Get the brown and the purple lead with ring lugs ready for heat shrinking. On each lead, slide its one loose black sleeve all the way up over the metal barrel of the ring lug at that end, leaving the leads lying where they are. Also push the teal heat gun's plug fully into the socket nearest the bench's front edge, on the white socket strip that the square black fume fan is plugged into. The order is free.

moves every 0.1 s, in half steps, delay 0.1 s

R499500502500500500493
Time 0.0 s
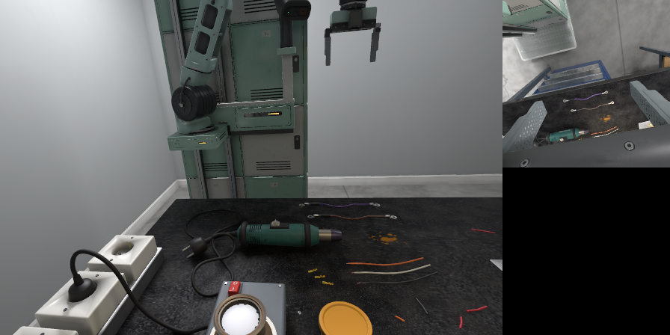C521 R571502447500600500599500486110e488437465

R495512494500490500500
R486530482500476500485
R477544474500466500500
R474550471500462500489
R474550471502462501500
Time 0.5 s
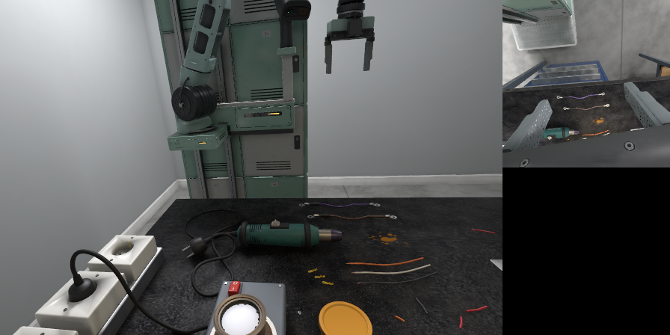C521 R567510443500600500600500507087e486437463

R475550472502462501493
R477548471500462500500
R475548472500462500492
R475550472500462500500
R475550472502462501493
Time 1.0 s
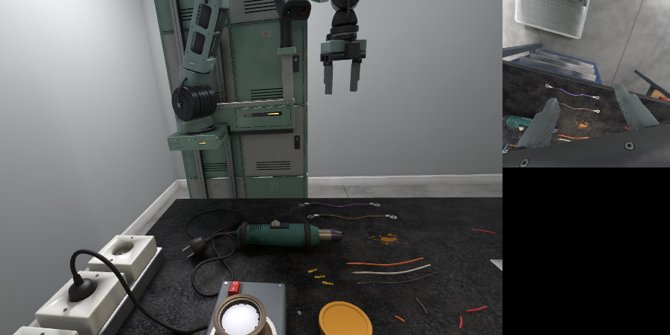C521 R561523435499600501592500540072e484437459

R477548471502462501500
R475548470500462500492
R474548471500462500500
R475548472500462500493
R475550472500462500500
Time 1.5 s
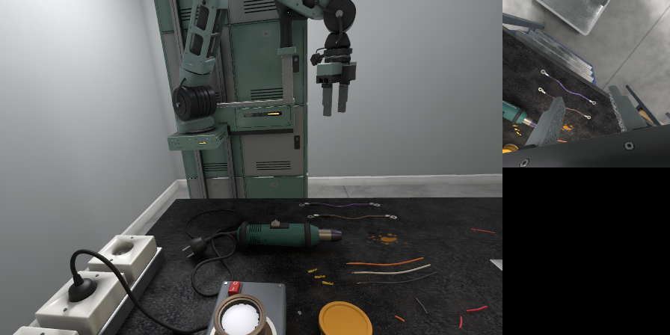C521 R555536427498600501573500569050e484439453

R475550472500462500493
R475548472500462503500
R477548471499462502492
R475548472500464500500
R475550472500462500493
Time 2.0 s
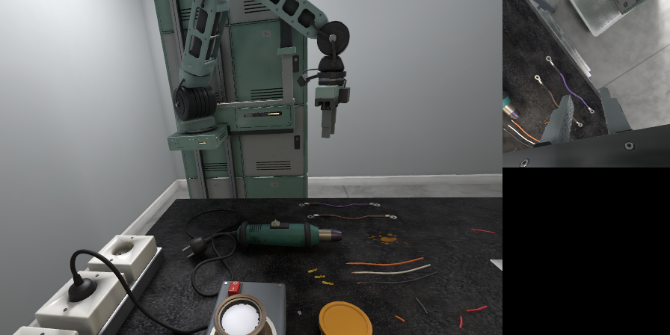C521 R548549420497600501545501589035e484442445

R477550471502462501500
R477552471502462501494
R475554472500464500500
R476556475500468500500
R478560476500478500500
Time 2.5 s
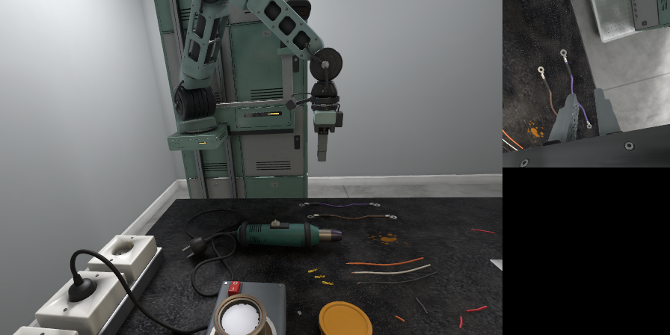C521 R542563412497600501514500599022e485448436

R480562476
R481566479
R482572480
R486556485
R495528494
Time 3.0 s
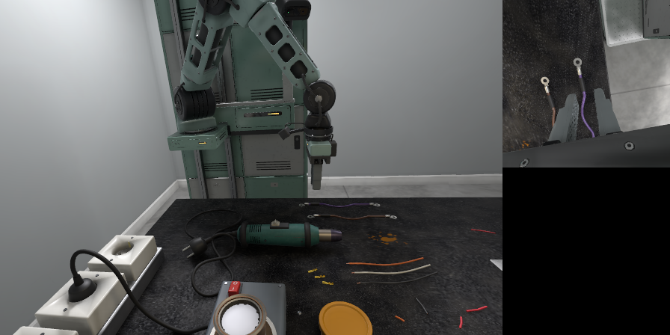C521 R538579407497600501510499599022e488454428

hold
hold
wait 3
R500496503
hold
hold
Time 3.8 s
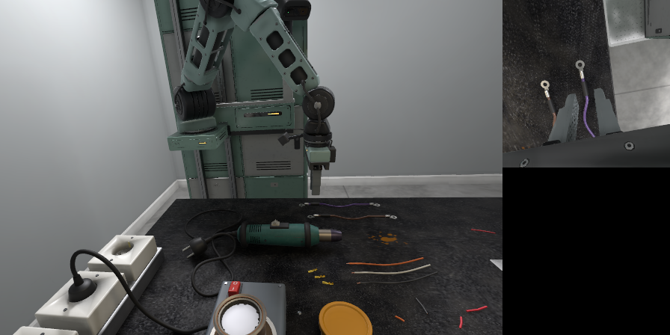C521 R537581407497600500510500599022e489456427

hold
R500512500
R500524500500502500500
R500530500
R501528498500502500500
R498530499500504500500
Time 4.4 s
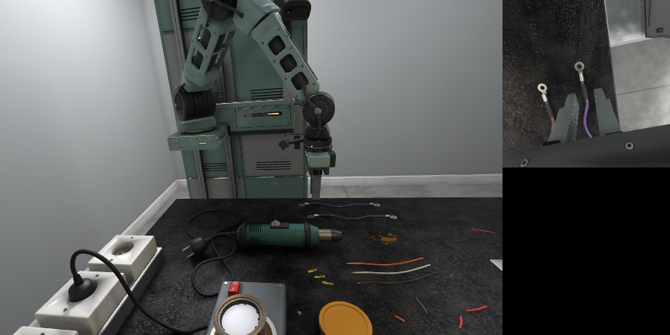C521 R538585406497600501511500599022e492460425

R500528500
R500518500
hold
hold
R500498503500500500485
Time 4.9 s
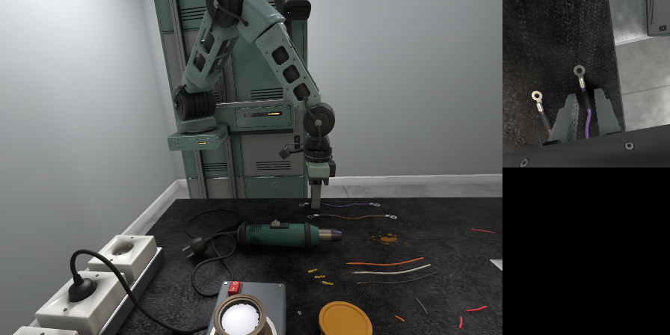C521 R537590406497600501513500599022e494462424

hold
hold
hold
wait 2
R500498500500500497500
R500496500496500485500
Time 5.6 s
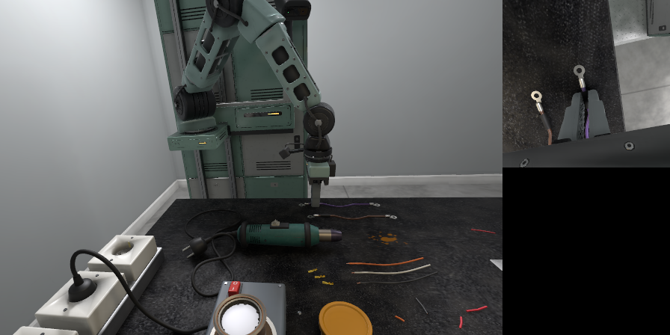C521 R538590406497600501513499599008e493462424

R499496502495500472500
R494496501498500476500
R490500503499500487500
R490500503499500494500
R488500503498500496500
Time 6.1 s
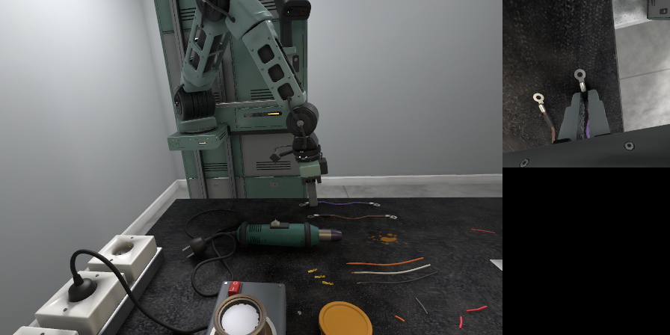C521 R536589406512599499513500599008e488459423

R488502503500500497500
R488500503501500496500
R488500503501500496500
R488500503498500496500
hold
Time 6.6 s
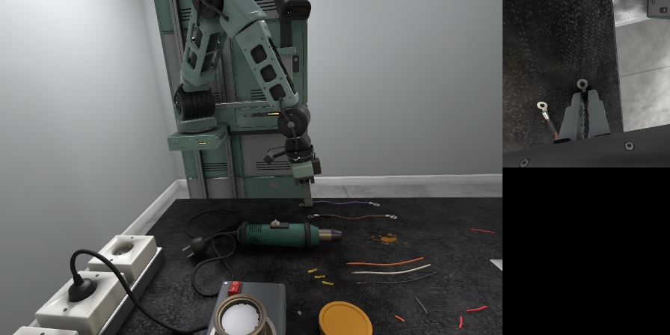C521 R533590407515599498513500599008e485457423

hold
hold
R499500502500500500514
hold
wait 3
R502500501
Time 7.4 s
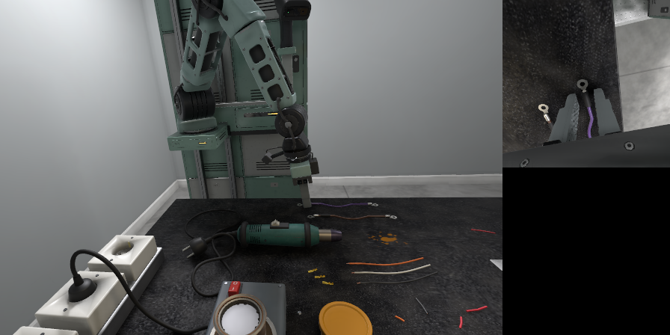C521 R532590407515599498513500599022e485457424

R502488497
R505466494502500501500
R512458477501500508500
R523470455503502517500
R533482437504502522500
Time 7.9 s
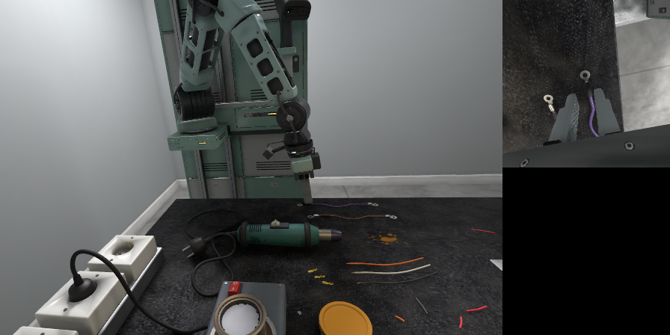C521 R534584403512599499513500599022e483456423

R535486431502500524500
R528488444502500518500
R514494473500500510500
hold
hold
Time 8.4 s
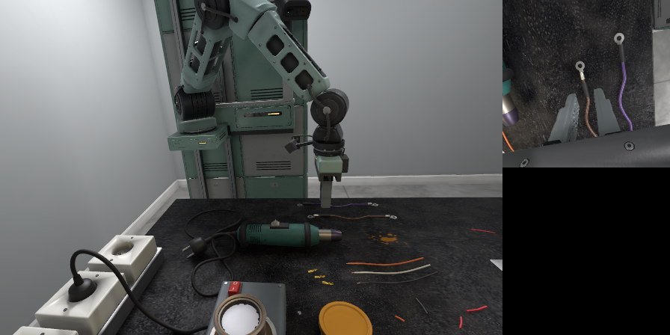C521 R540581391497600501514500599022e488463419

R499500502
hold
hold
hold
R500500500
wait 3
R499516502
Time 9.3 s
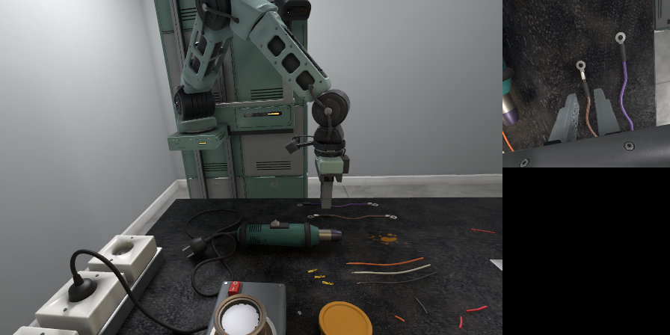C521 R540582390497600500513500599022e488463419

R500532500
R500540500
R502536501500502500500
R500524503
hold
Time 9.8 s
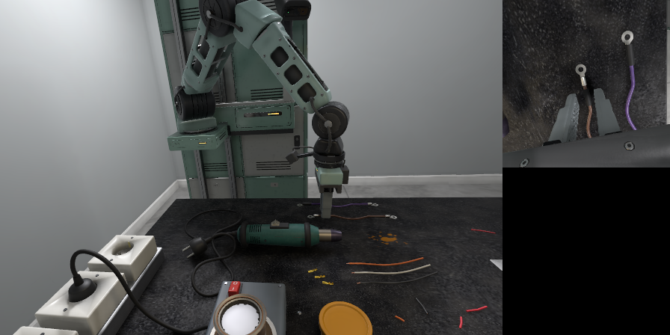C521 R540589390497600501514500599022e491468417

hold
R502498501500500500486
hold
hold
hold
R499498502500500497500
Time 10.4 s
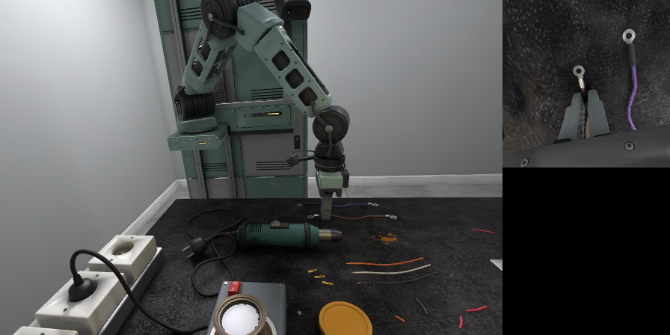C521 R540590390497600501514500599008e492469416

R499496502496500485500
R499496502495500472497
R496496502498500476506
R492500504499500487500
R489502505499500494500
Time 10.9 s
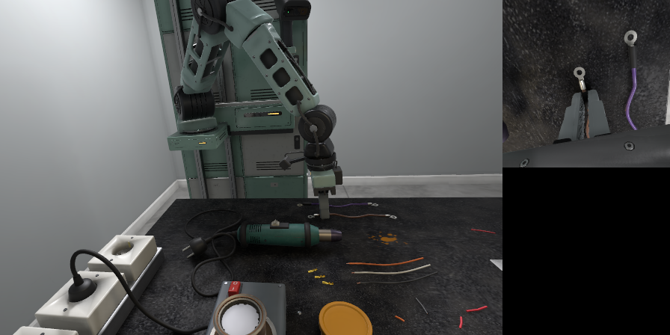C521 R540589390511599499514500599007e485465415

R488502503499500494500
R488502503
R488502503499500494500
R488502503
R488502503500500497500
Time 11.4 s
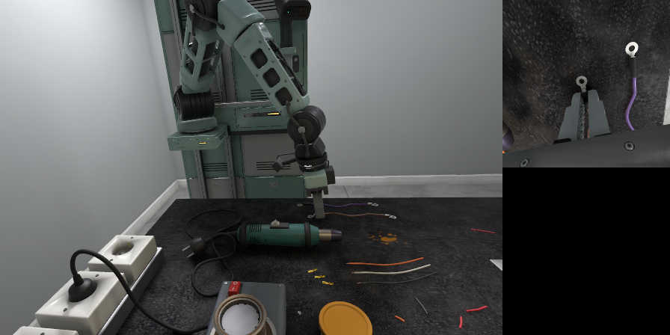C521 R536590391514599498514500599008e482463415

hold
R496502502
hold
hold
R500502503500500500514
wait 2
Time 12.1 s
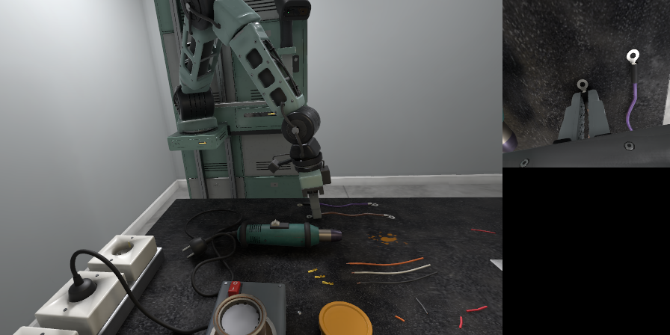C521 R535590391515599498514500599008e481463415

hold
R499494502500500500504
R487460498498494506500
R471420492498488513504
R459404485498486516500
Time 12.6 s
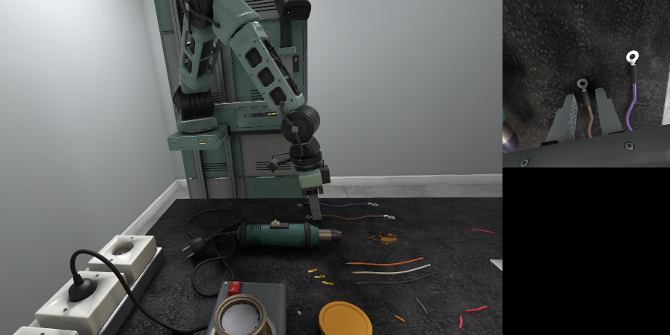C521 R533585390513599498512501599030e478459418

R450416481497486518505
R438440477496482522500
R427458472496478526506
R415478468496476529500
R408490463496474529505
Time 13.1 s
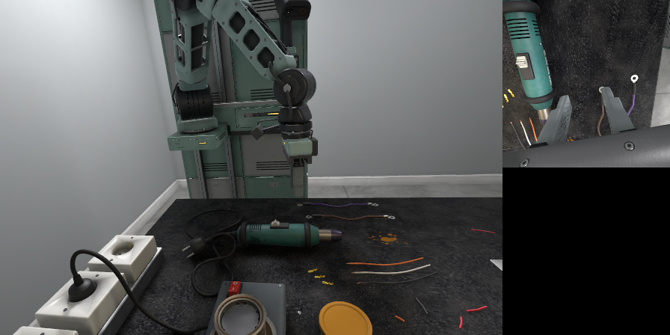C521 R520569385497600496497504600041e471451423

R402498462495476531500
R402502462495476531505
R404502463495476531500
R402502462495474531505
R406504462496476529500
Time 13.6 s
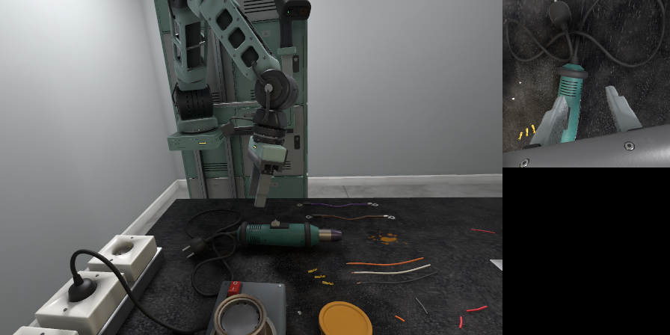C521 R493568374470595488472504596056e469451423

R412510464496478529500
R431526473496484519500e496518478
R450542481
R473534490
hold
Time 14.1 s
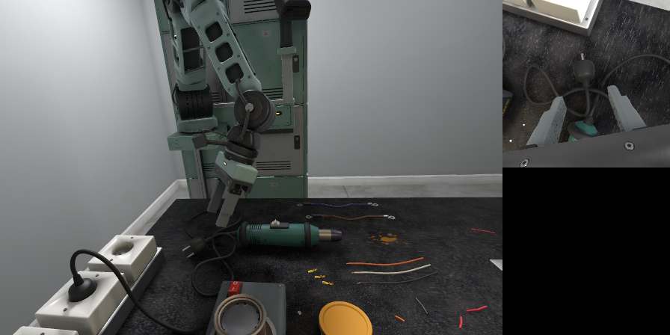C521 R474575366457588481459500591056e467455418

hold
hold
hold
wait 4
R492516497501502498500
R483536493502504497500
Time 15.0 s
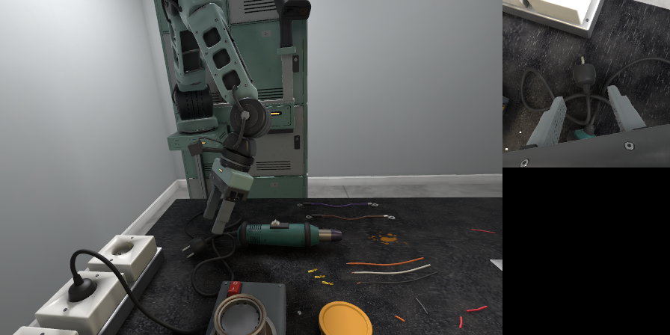C521 R474577366458589481459500591056e467456417

R479542492502504497500
R485536494
R486528495
R491520496
R496510499
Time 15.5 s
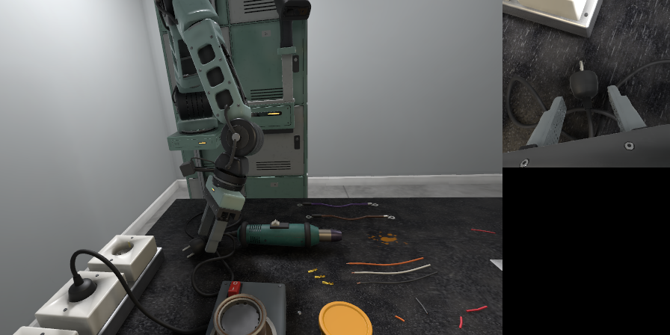C521 R470585364458589483461500592056e467461412

R499504502
hold
R499498502500500500462
hold
hold
hold
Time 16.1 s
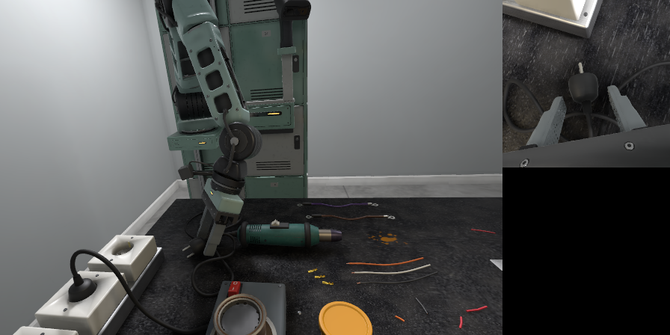C521 R469586364459589483461500592056e467462411

R502498501
hold
R502492501
R502462501
R500428503
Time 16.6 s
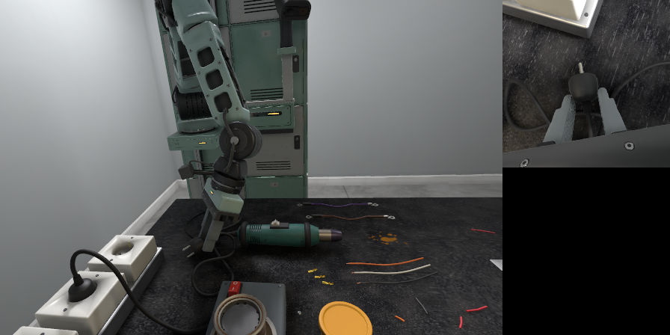C521 R469584364459589483461500592030e466460413

R500408503
R500412503
R500444503
R500478503
hold
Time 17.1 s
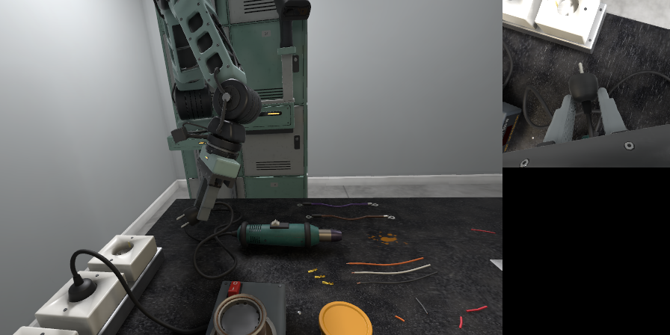C521 R469567364459589483461500592030e462451421

hold
hold
R486494495502504484500
R474492489505510469500
R462490485506512460500
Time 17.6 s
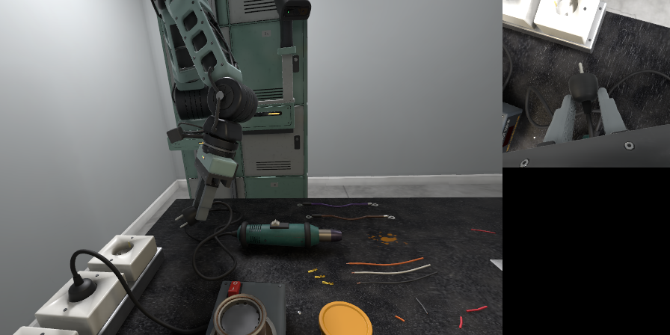C521 R466567363467593486464502593030e456450422

R466490485508510461500
R466486485508510461500
R466486485508510461500
R466488485506510460500
R468488487506510460500
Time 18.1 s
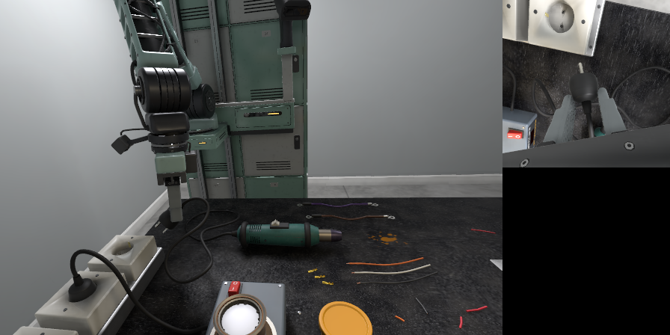C521 R458564358500600494474506596030e433450422

R466486485508512461500
R467484484508512461500
R467484484508510461500
R467484484508510461500
R467484484508510461500
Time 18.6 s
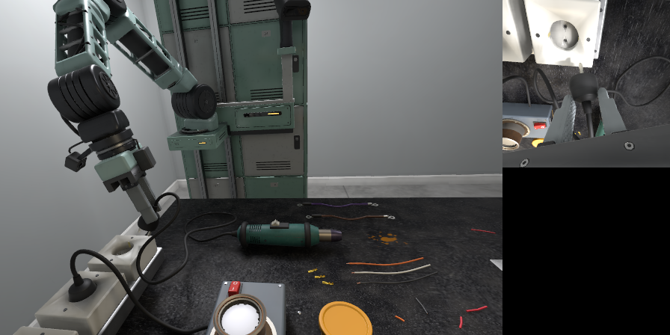C521 R449561354533594499485506599030e410459423

R467482484508510461500
R466482485506510460500
R466482485507512463500
R469486485507512463500
R475494487506510465500
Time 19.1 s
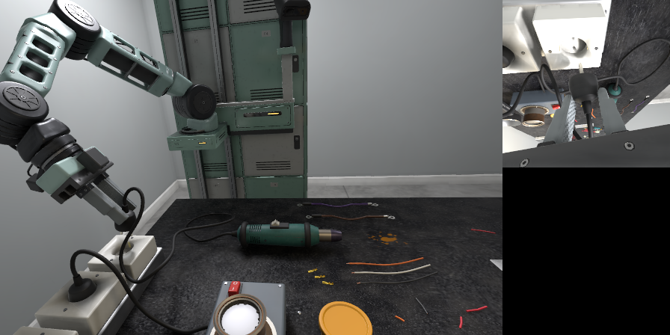C521 R440557350563578500497502600030e392473425

R481516492505506476500
R492532497
R500528500
hold
hold
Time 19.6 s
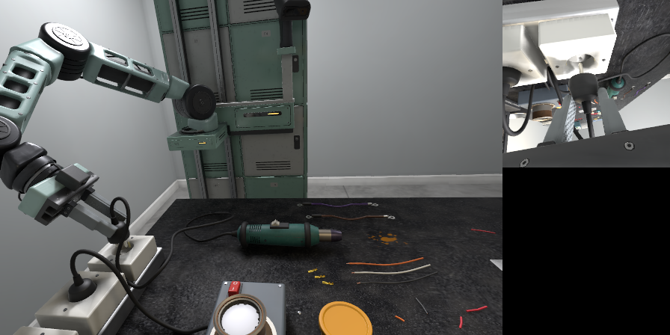C521 R437562348571570500499500600030e386482423

hold
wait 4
R503510502500502497500
R502522504
R502524504
R502518504
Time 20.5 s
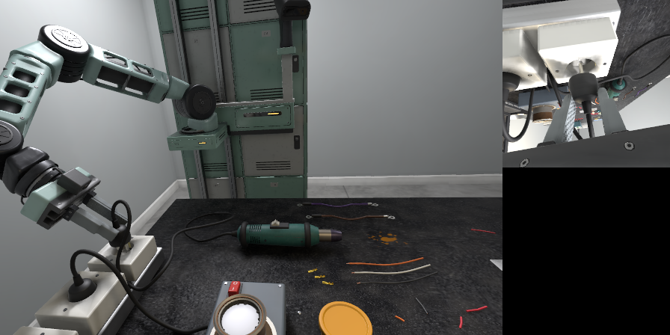C521 R437565348572570500500500600030e385484423

R503514502
R502512501
R502512501
hold
hold
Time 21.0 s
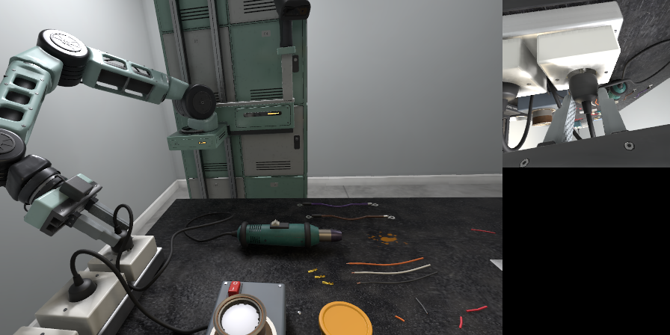C521 R437567348572569500500500600030e385485423

R502500501
R500490503
R500478503
R502472501
R502480501
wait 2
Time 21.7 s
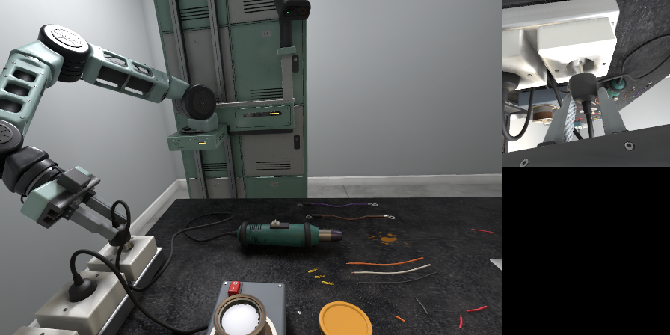C521 R437563348572570500500500600030e385482424

hold
hold
R500506503
R500516503498498499500
R500518503
R502516501500500500500
